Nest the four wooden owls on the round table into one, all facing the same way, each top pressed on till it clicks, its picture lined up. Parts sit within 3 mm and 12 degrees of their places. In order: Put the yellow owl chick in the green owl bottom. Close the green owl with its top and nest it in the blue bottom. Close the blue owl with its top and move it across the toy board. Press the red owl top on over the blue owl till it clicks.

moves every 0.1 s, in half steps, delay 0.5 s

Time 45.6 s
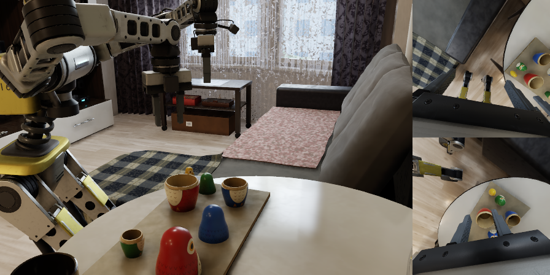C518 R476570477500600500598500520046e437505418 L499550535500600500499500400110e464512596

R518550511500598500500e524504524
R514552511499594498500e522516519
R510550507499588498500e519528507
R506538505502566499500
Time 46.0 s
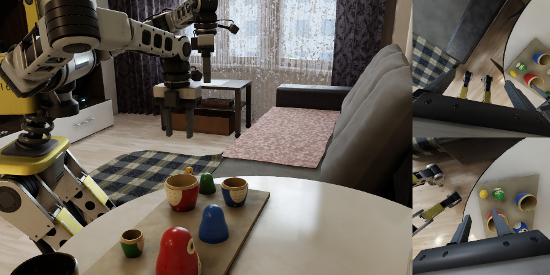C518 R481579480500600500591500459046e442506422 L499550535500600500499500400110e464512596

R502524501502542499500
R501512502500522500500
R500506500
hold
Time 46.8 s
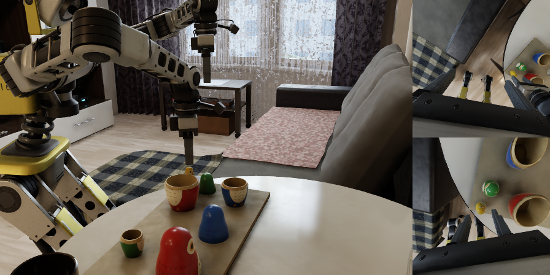C518 R485595484500600500507500400046e450511428 L499550535500600500499500400110e464512596

R498518501500500500491
R497536503
R498540501e511528501
R500532500e507534494
R500520500e502524493
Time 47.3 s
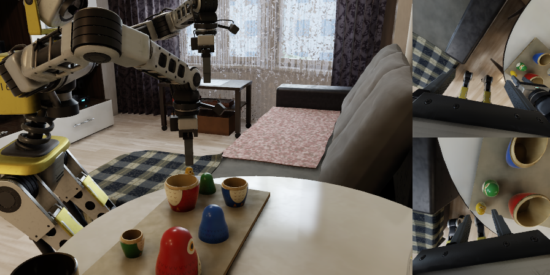C518 R485596483500600500507500400046e450511428 L499550535500600500499500400110e464512596

hold
hold
hold
R500500500500500500463
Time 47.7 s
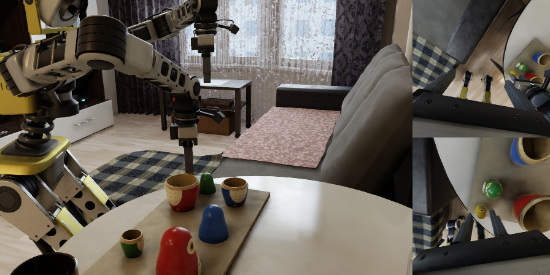C518 R485602484500600500507500400037e451514429 L499550535500600500499500400110e464512596

hold
hold
hold
R500498500
R500486500
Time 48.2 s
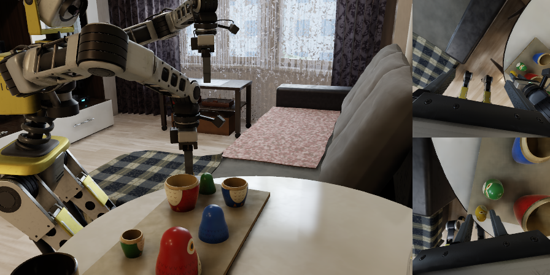C518 R485604484500600500507500400037e452517428 L499550535500600500499500400110e464512596

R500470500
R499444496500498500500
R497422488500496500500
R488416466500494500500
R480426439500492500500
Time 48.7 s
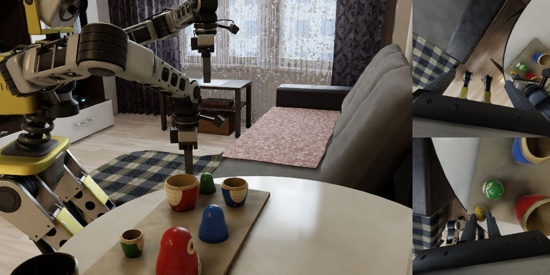C518 R485604484500600500507500400021e452517428 L499550535500600500499500400110e464512596

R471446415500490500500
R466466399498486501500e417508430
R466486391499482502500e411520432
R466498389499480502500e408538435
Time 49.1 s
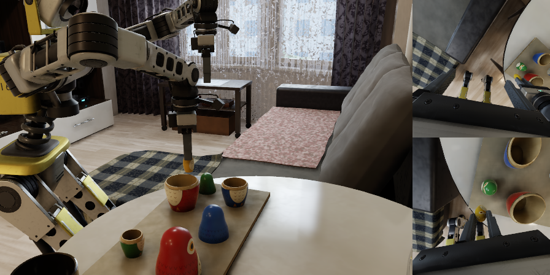C518 R484588480500600500510500400023e446511423 L499550535500600500499500400110e464512596

R463506388498478501500e408558443
R465510387498476501500
R465518387498476501500
R466520389498478501500
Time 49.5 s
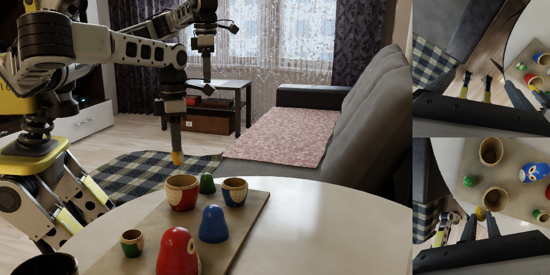C518 R478580463501600500518500402021e433511412 L499550535500600500499500400110e464512596

R466524391498482501500
R468526397500484500500
R472526412500488500500
R477524430498490501500
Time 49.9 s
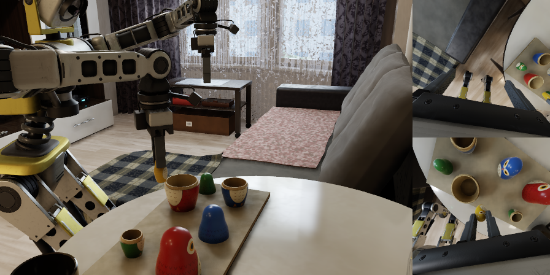C518 R471581439500600500534500406021e413522400 L499550535500600500499500400110e464512596

R487518454
R493512475498496501500
R499506490
R499504496
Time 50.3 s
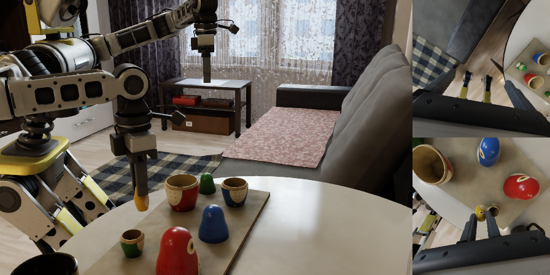C518 R463587415500600501547501412021e393535396 L499550535500600500499500400110e464512596

R499502498
hold
hold
hold
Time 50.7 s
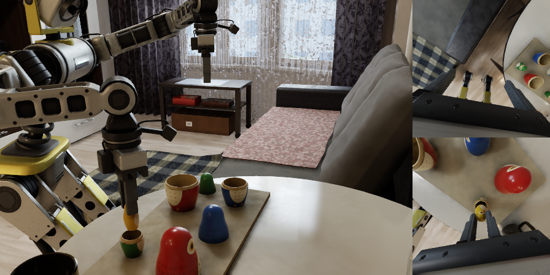C518 R461590408500600500550500413021e390537396 L499550535500600500499500400110e464512596

hold
R499516502
R499534502
R499550502
R500554500502502499500
R500540500
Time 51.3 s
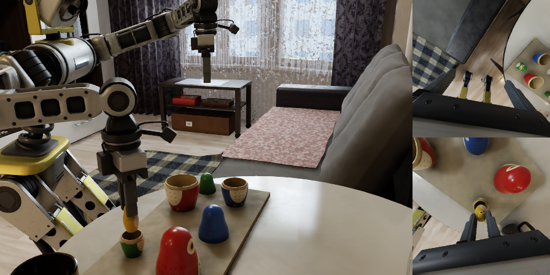C518 R461590408500600500550500413021e390537396 L499550535500600500499500400110e464512596

R500520500499502498500
R500506500
hold
R500502500
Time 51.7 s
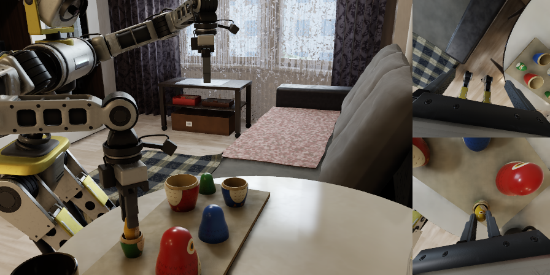C518 R460600408500600500549500413021e390537396 L499550535500600500499500400110e464512596

hold
R500502500500500500538
hold
R500500500
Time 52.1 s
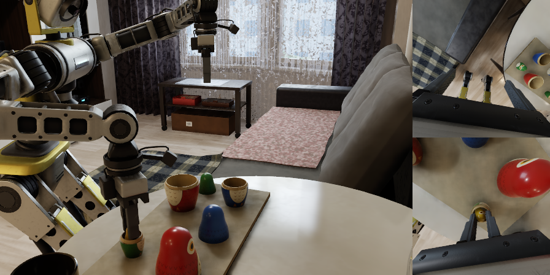C518 R460602408500600500549500413021e390537396 L499550535500600500499500400110e464512596

hold
R500496500
R500486500
R504474505
R514464525500498500500
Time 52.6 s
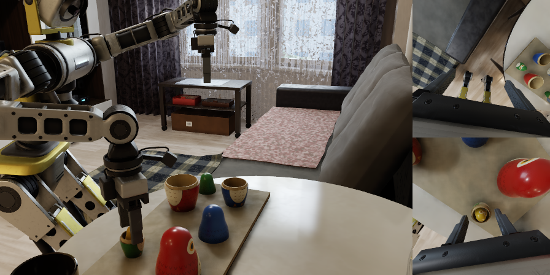C518 R460603408500600500549500413059e390537396 L499550535500600500499500400110e464512596

R527462548501496502500
R540464574500492500500
R549472590500488500500
R554480599500484500500
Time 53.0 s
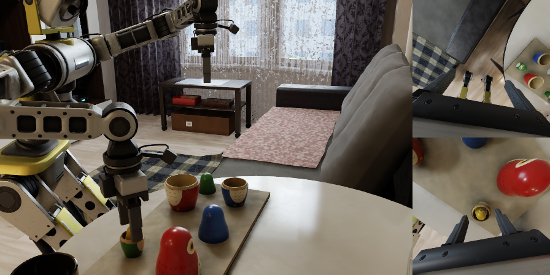C518 R460601408500600500549500413059e390537396 L499550535500600500499500400110e464512596

R555486603500480500500
R555490603500476500500
R557494602502474499500e600462542
R556498600502472499500e599462552
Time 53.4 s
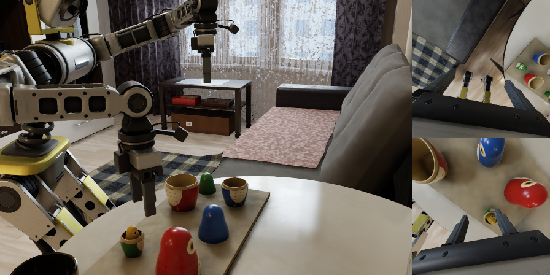C518 R467593420500600500552500415059e397533396 L499550535500600500499500400110e464512596

R554502601500472500500e594474558
R554508599500474500500e589488563
R551514596502478499500e579496564
R543522577502482499500
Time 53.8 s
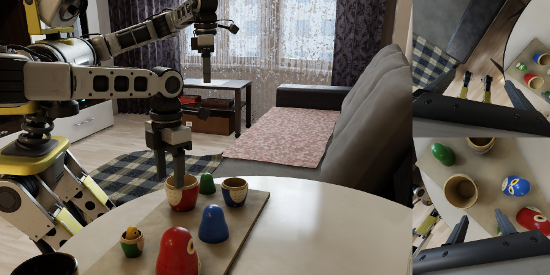C518 R480590445500600500567500426059e423523403 L499550535500600500499500400110e464512596

R532526559502486499500
R518524534499490498500
R509518516
R503512503
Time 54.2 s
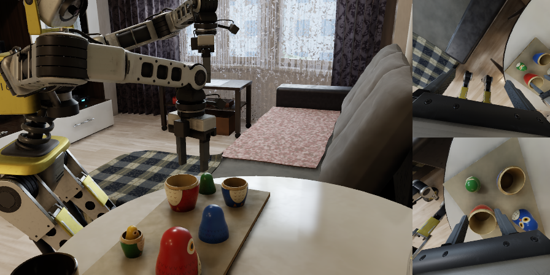C518 R492592466500600500580500439059e442519417 L499550535500600500499500400110e464512596

R502506499
hold
R500502500
hold
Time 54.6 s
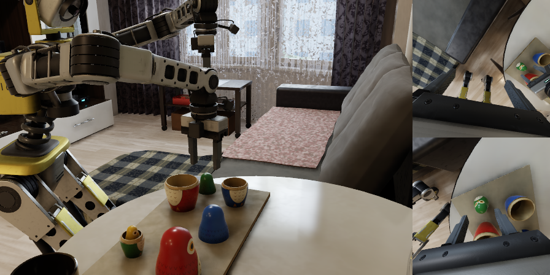C518 R496597475500600500584500446059e449521424 L499550535500600500499500400110e464512596

hold
hold
R502510499500498500490
R502522501
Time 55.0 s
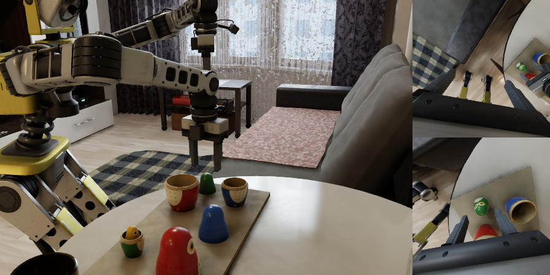C518 R497597475500600500584500446059e450522424 L499550535500600500499500400110e464512596

R501538502
R500546500500502500500
R499540498
R500526500
hold
